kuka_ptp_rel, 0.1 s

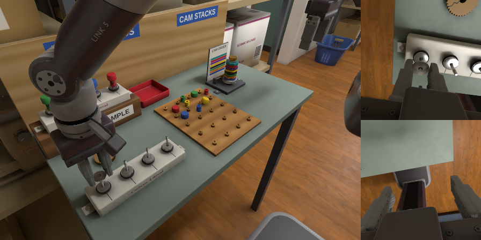R joints -6 6 20 127 0 27 6, 331 -159 212, 0 0 -100, 0 -100 0, 94. L joints 47 57 14 63 0 46 -47, 411 563 88, -1 0 -100, -1 -100 0, 27. Torso joints 832. Base. Camera 87 637 454, 58 -53 -62, -67 -74 1

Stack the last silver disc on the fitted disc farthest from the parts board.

L: PTP_REL {A1 -0.02, A2 0.28, A3 0.06, A4 -0.14, A5 0.00, A6 -0.20, A7 0.02}
L: GRIP(20.3)
